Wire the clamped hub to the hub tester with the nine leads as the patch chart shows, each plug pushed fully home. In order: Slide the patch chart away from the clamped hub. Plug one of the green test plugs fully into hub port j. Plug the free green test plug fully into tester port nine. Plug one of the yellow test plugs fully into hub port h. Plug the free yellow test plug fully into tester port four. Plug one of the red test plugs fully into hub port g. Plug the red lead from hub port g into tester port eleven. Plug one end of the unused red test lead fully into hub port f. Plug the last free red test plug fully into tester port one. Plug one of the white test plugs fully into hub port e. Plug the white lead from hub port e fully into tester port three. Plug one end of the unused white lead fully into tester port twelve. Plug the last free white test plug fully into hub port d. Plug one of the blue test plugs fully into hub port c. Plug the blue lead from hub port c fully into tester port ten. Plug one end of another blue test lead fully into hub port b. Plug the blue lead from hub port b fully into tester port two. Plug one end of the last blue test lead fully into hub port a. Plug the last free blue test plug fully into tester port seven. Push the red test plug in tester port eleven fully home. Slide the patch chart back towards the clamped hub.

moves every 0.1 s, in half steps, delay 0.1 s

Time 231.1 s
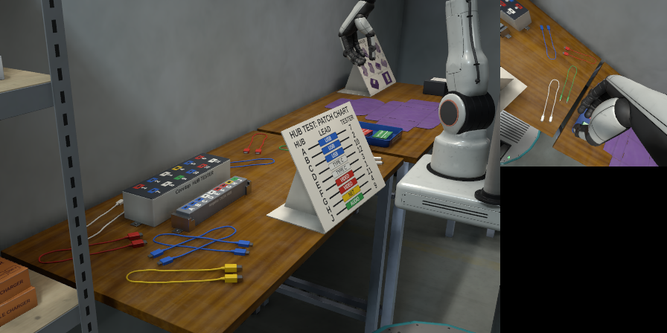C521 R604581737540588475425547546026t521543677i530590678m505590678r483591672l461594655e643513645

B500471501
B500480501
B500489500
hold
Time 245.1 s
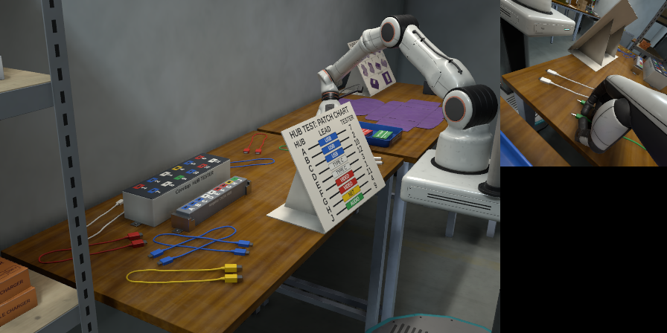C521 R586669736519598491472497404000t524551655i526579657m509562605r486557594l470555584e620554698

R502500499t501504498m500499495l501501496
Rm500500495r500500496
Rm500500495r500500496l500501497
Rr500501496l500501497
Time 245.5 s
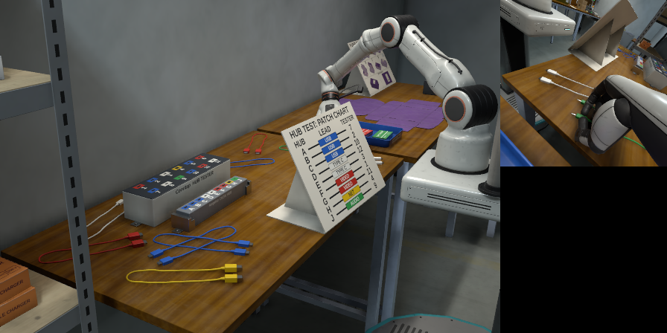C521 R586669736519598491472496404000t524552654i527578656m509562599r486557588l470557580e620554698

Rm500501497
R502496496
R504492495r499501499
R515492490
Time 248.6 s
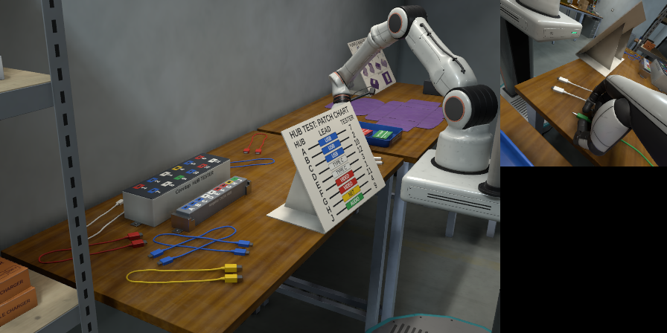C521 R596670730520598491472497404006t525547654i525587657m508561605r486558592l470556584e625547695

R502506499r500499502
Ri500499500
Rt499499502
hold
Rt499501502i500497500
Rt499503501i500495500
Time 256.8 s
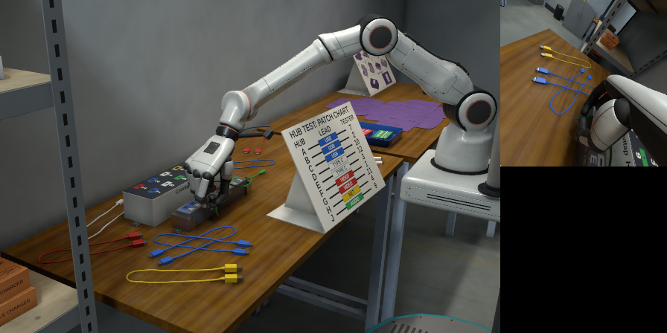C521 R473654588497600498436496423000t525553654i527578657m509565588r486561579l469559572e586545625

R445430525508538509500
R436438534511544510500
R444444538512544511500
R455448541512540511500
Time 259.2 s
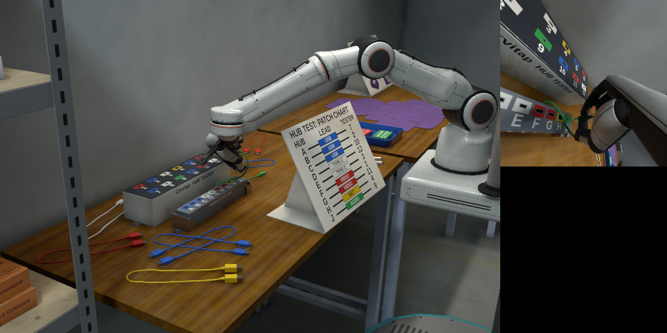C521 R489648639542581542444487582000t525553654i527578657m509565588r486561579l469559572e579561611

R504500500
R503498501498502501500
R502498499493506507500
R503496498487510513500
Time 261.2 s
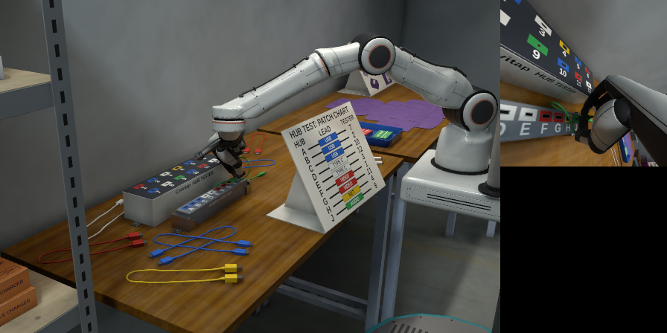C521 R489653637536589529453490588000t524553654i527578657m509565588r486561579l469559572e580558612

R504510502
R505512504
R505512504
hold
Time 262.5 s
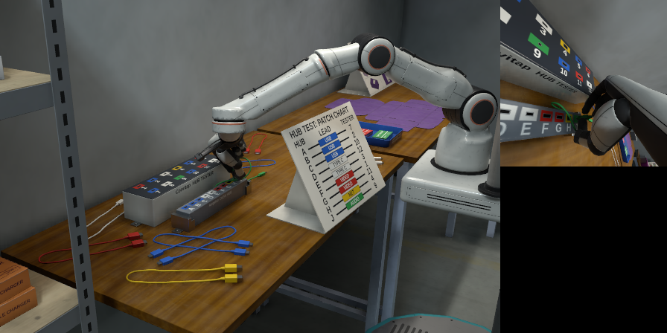C521 R489653637536589530453490588004t525548655i525586656m509561604r486557592l469557580e579558612

Ri500499500m499502505l500500502
Rl500500502
Rl501500502
Rm500502503
Rl501499501
R503498505497500502500l500499501
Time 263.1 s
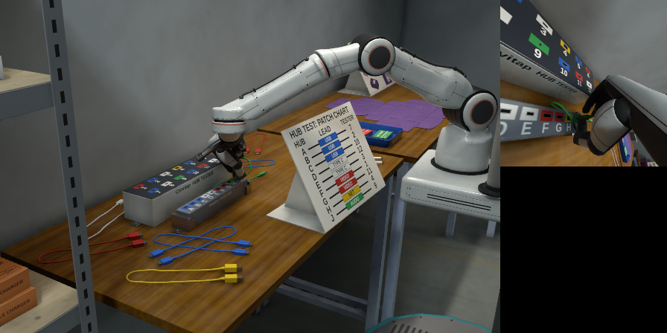C521 R489653637536588530453490587005t525547654i525586657m509561606r486557594l470557583e579559612

R507492507494502513500
R511486510489504524500m500502502
R513482509488504529500
R513482509488504529500l501500501
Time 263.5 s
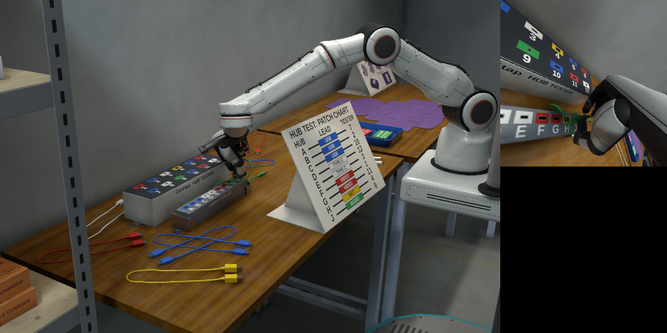C521 R489651637523594524456488589006t525547654i525586657m509562607r486557594l469556584e585548615

R510488505490504518500
Rm499501500
hold
Rm499500499
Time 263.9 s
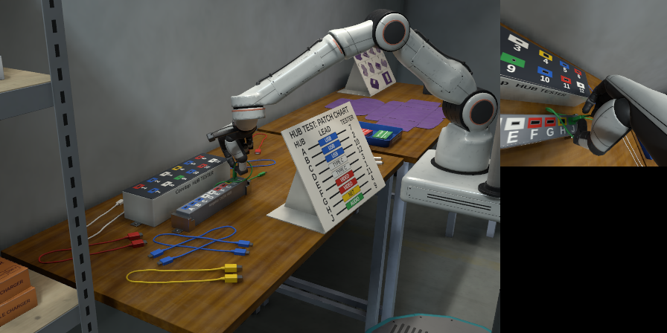C521 R489650638516597520458489590006t525547654i525586657m508563607r486557594l470556585e588544616

hold
Rt500503500i500497500m500499499
Rt500505500i501495500
R503496501
Rt500499500i501495500
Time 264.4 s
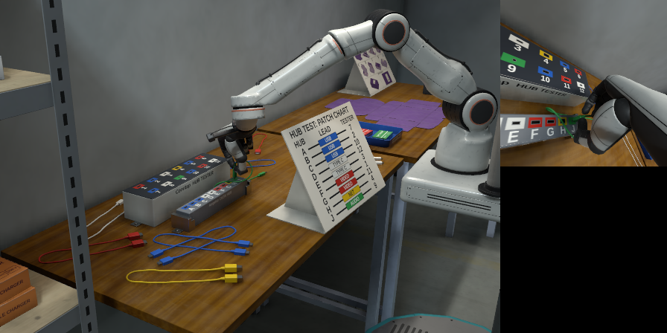C521 R490650638516597520458489590000t525550655i526582657m508562605r486558594l470556585e588544616

R501498502i500495500
Ri500495500
R503498501t500499500i500495500
Ri500494499
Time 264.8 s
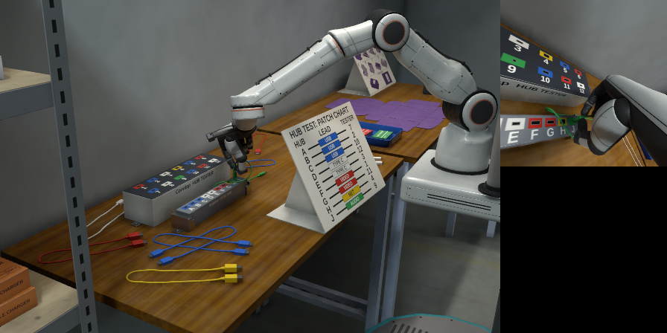C521 R489650638516597520458489590000t524548655i526577657m508562605r486558594l470556585e588544616

Ri501494499
Rt501506498i501496497m500500499r500500499l500500499
Ri501496497m500500498r500500497l500500498
R503498501t500507498m500500497r500500496l500500497
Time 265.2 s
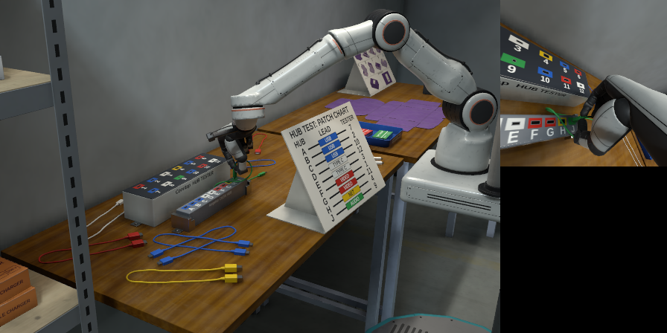C521 R489650638516597520458489590000t525549655i527574657m509562604r486557593l470556584e588544616

Rm500500497
Rr500500498l501500498
Rm500500498
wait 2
R503504501
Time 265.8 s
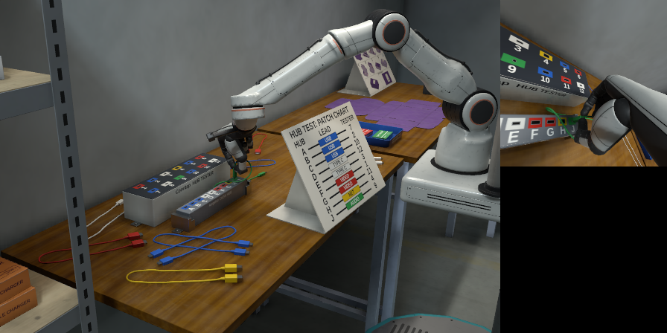C521 R489650638516597520458489590000t524550655i527574657m509562600r486557590l470556581e588544616

R503508501501500502500
R504514500503500501500
R506518498503500501500t501506498i501495498m500500499r500501498l500501499
R506520498503500501500
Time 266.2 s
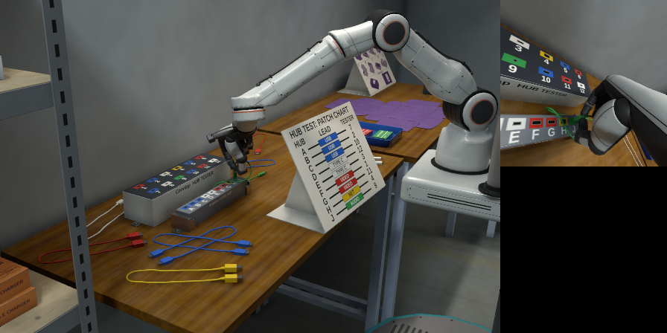C521 R489651637515597521458487590000t524550654i527575656m509562600r486557589l470556581e588544615

R506522501503500501500t501507498i501493497m500500498l500500498
R506522498503500501500
R506526498504500500500t502508498i501492497m500500498r500500498l500500499
R507526500
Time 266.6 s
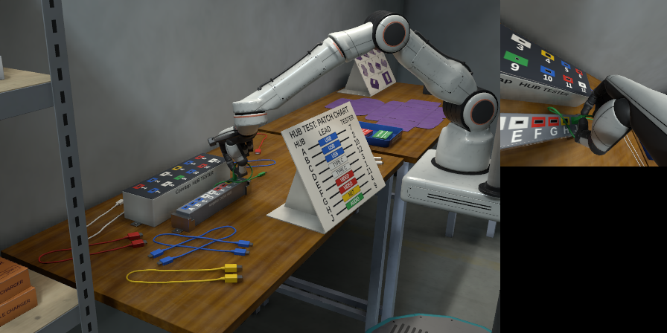C521 R489652637513597523459484590000t523550654i527576656m509562598r486558587l469556579e588545615

Rt502509497i501491496m500500499r499501498l501501499
hold
Rt503510496i502489495m500500499r500501498l501500499
hold
R507508500t503511496i502488494m500500498r500501498l500500498
R508504502t503512496m500500498r499501498l500501498
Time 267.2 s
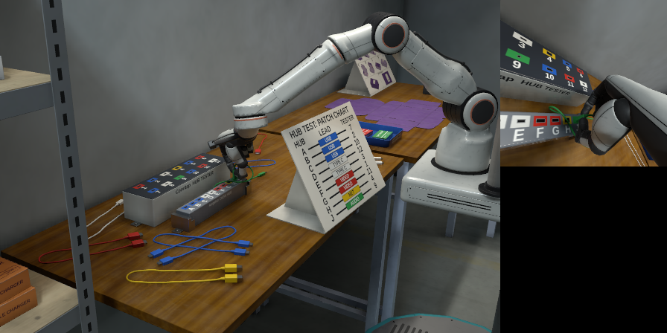C521 R489653637513596523458484590000t523551654i526576656m509563595r486559585l470557577e587545615

R506498501t503513495i503487494m500501497r499501497l500501497
R506494501m500501497r500501497
Rm500501497r500501497l500501498
Rt502512495m500500498l500501498
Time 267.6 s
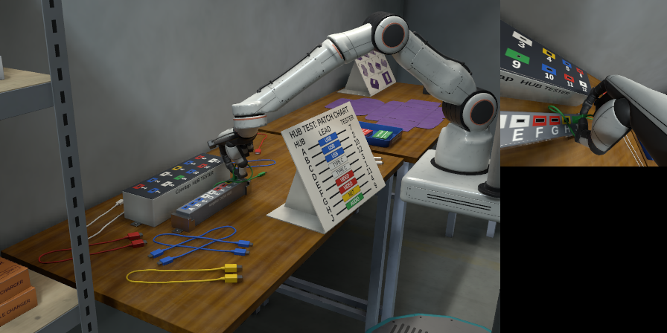C521 R490653637514596523458484590000t524550655i530575657m509564591r486560581l469558574e588545615

Rm500500498
Ri498488494r500501499
Ri498489494
Rt502508496i499493495m500499503r500499502l501499502
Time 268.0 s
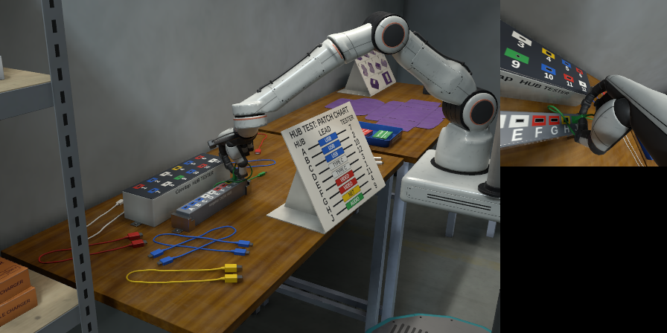C521 R489653637514596523458484590000t524550655i528575657m509564589r486561580l469559573e588545615

R504496500t501501499i499504498m500496507r500496505l502497508
Rt501496500i499511499m500500510r500499509l501498506
Rt500495500i498511500m500500508r500499506l501498509
R504496502t500495500i499509500m500500507
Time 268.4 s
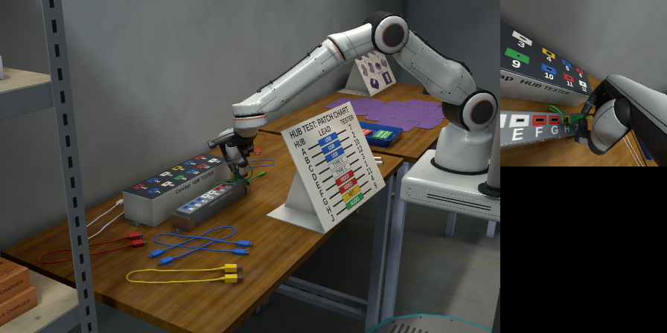C521 R490652637514596523458484590002t524549654i526583656m509562597r486558587l469557579e588545614

Rt500498500i499503500m500501506r500500503l501499504
R501496502m500501507r500500503
R500494500i500499500m499501508r500500503l500500501
R499488498r500500503
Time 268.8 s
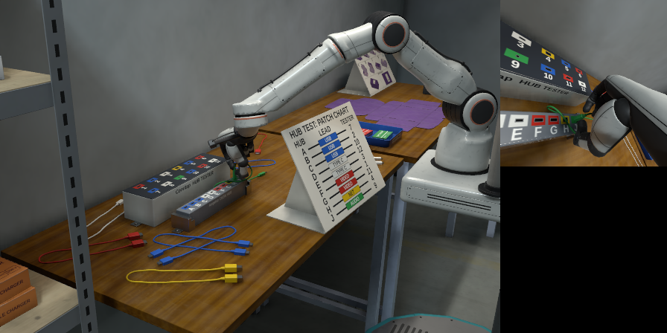C521 R489652637514596524458484590009t524545654i525589656m509562605r486558591l470555584e588545614

R497480499r500499502
R493470497m500501502
R491460496m500501500r500499501
R490444495m500500498
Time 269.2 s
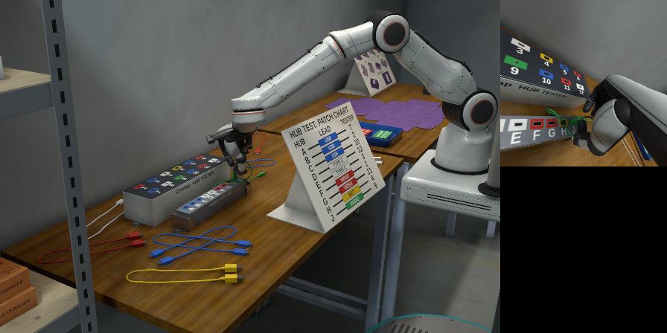C521 R488647637514596523459484590009t524545654i525589656m509562610r486557593l469555585e588544615

R491428496m500499497
R492414495m500500497
R495410496
R496420498
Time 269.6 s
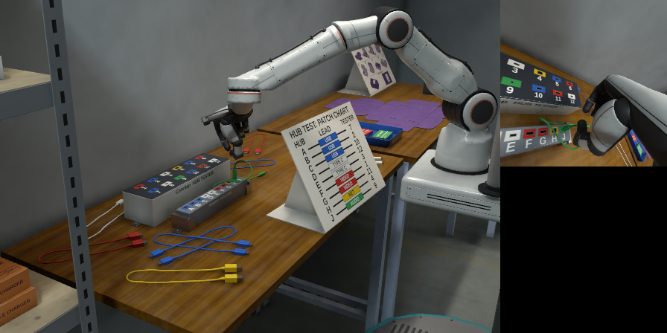C521 R486631636514596523458484590008t524545654i525588656m509562606r486557594l470555585e591540615

R497436499
R500466500
hold
hold
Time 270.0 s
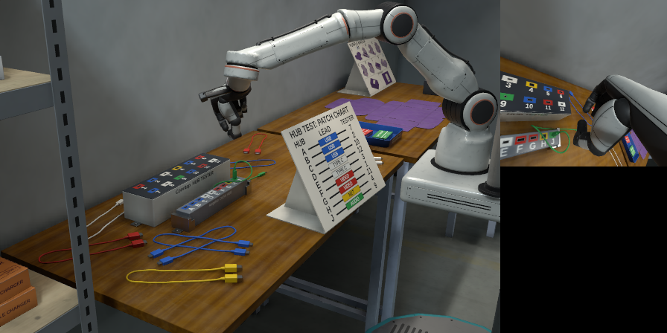C521 R485620635514596523458484590008t524545654i525588656m509562606r486557594l470555585e593539615

hold
hold
R508504531497514502500
R513512565495530503500
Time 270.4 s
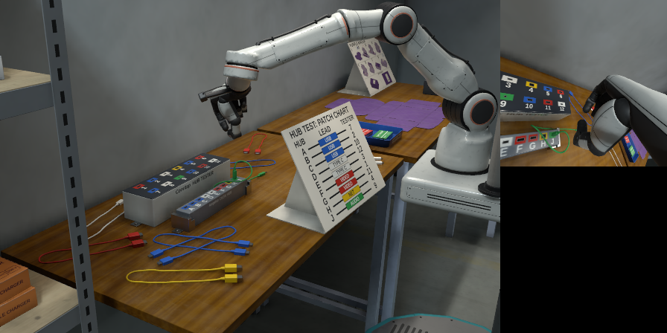C521 R485620636514596523460484590008t524545654i525588656m509562606r486557594l470555585e592539616

R521516596493546504500
R529516609493560507500
R538510604493564507500
R546508591495566508500
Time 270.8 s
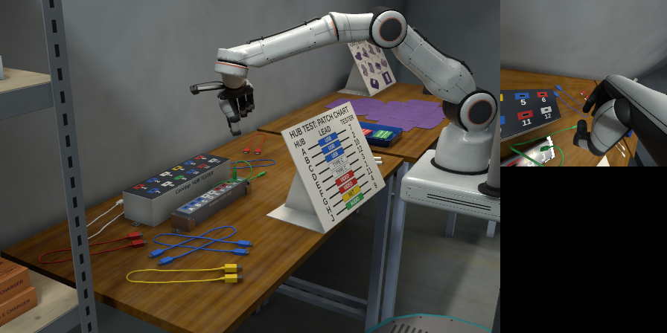C521 R490624656516598512496489599008t524545654i525588656m509562606r486557594l470555585e586544625

R550504575499568506500
R552506559499568506500
R550510544499568506500
R549512533499566503500
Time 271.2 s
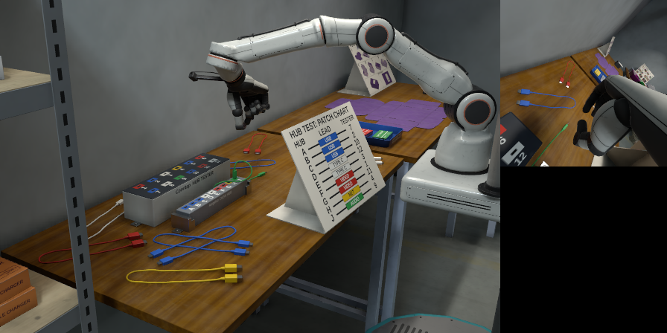C521 R500626670513599501546493588008t524545654i525588656m509562606r486557594l470555585e583550634

R546518520501566502500
R542524511502568503500
R537528502502568503500
R532530498501568502500
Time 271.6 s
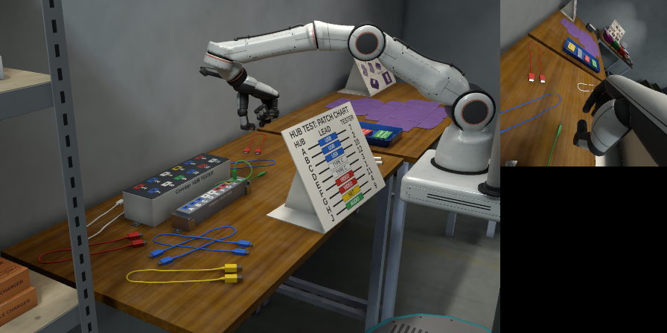C521 R508630674508600497584495554008t524545654i525588656m509562606r486557594l470555585e580556641

R523532492501566502500
R517536487501566502500
R513538483501568502500
R505538482503568501500
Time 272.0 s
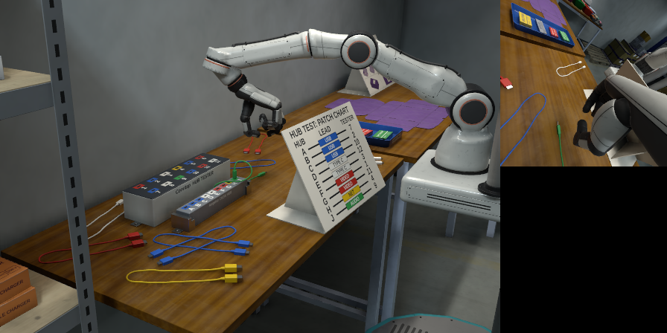C521 R512638672504600495600497507008t524545654i525588656m509562606r486557594l470555585e577563647

R496538483503566501500
R488540484504566502500
R480540487504566502500
R475542487502566503500
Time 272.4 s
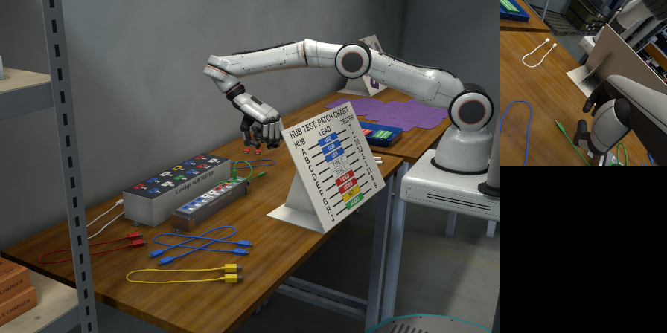C521 R510647668502600498590498457008t524545654i525588656m509562606r486557594l470555585e575572653

R480544491502556503500
R486544497502544503500
R496542500499526503500
R503532505
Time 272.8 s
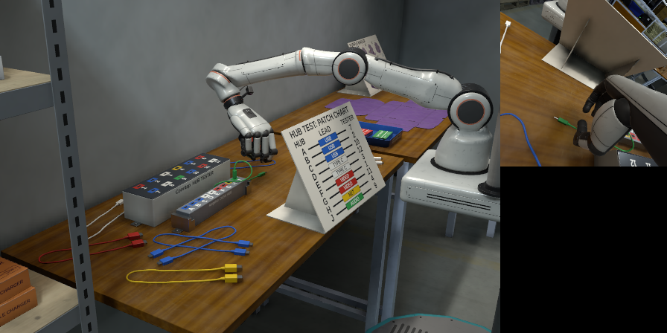C521 R506657667502600501567499426008t524545654i525588656m509562606r486557594l470555585e575575657

R505516504
hold
hold
R503498501
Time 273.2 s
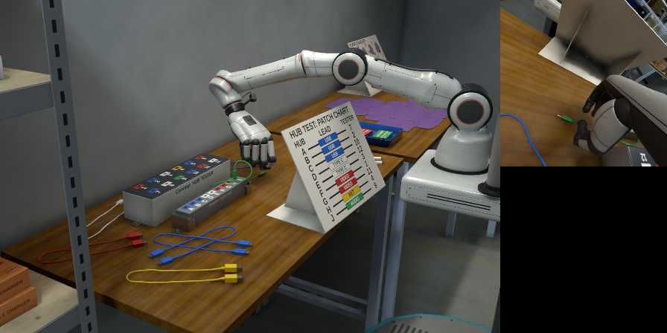C521 R506661667501600500566499425008t524545654i525588656m509562606r486557594l470555585e575575657

R504502502
R510512512498492501500
R517522523497486499500
R518530524496486498500
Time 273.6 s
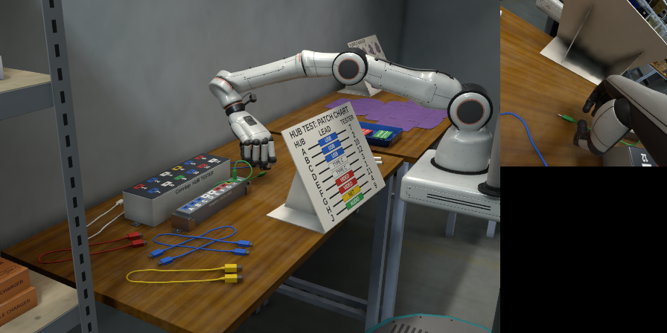C521 R507663669500600499569499428008t524545654i525588656m509562606r486557594l470555585e575576658

R515532519498486497500
R509528511
R507520503
R506512501
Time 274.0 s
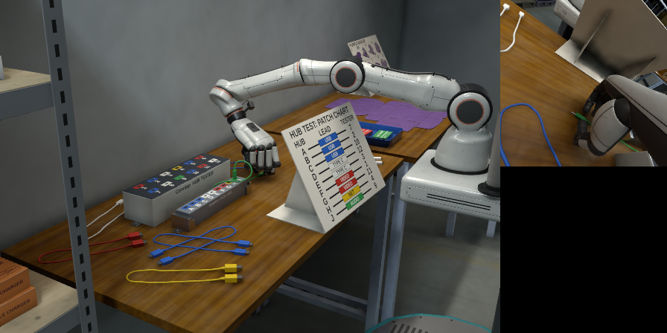C521 R509669672502600497574496433008t524545654i525588656m509562606r486557594l470555585e574582659

R503508501
hold
hold
Rt500502500i500497500m500500498r500500498l501500498
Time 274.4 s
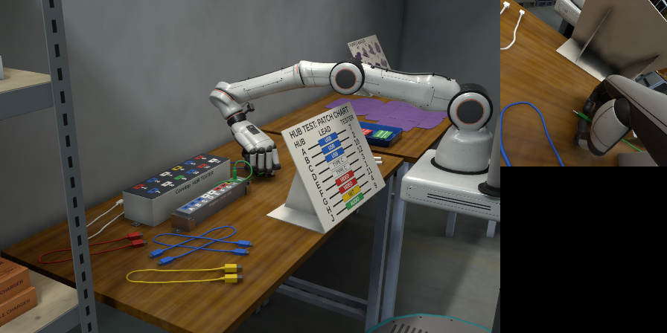C521 R509670673502600498574497433008t524546654i525588656m509562606r486557594l470555585e574583659

R504504500t501505499i501495499m500499495r500500496l501501496
R504502500t501506498i501495498r500500496
Rt501505499i501496499m500500495r500500496l501501496
Rm500500495r500500496l501501496
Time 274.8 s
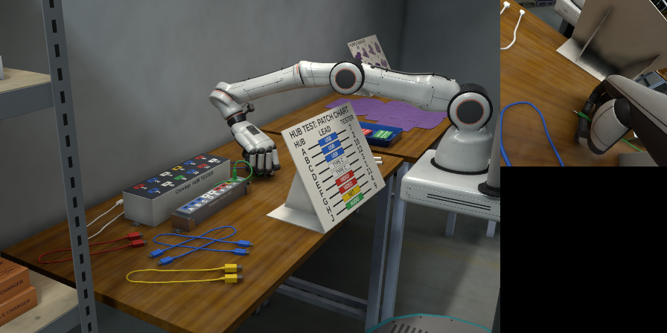C521 R509671673502600498574497433000t525552652i526582654m509562601r486557589l470556581e574582659

Ri500498500r500500496
Rt500502500i500498500m500500496r500501496l500501497
Rt500502500i500497500m500500496r499501496l500501497
R503500501t500503500m500500496r499501496l500501497
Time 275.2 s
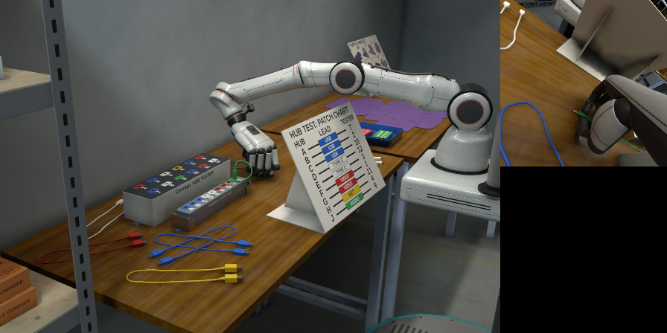C521 R509670673502600498574497433000t525553652i526581654m509562595r486558584l470558576e574582659

Ri500497500m500500496r499501496l500501497
Rt500504499m500501496l500501497
Ri501496499r500502498l500501498
Rt500504499m500502498r500502499
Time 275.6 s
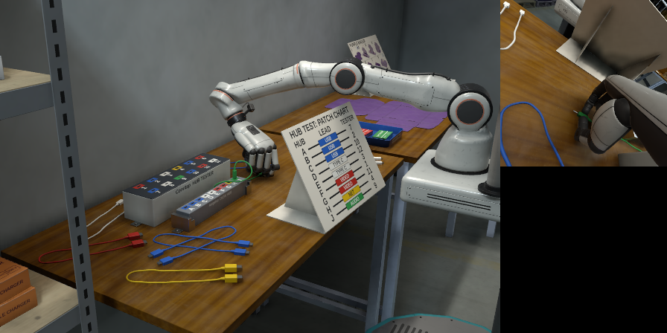C521 R509670673502600498574497433000t525553653i526580655m509563590r486559580l469559573e574582659

Rt500505499i501495499r500502499
R503498501t501507498i501494498r499502499
R503494501
R503488501t501508497i501493497
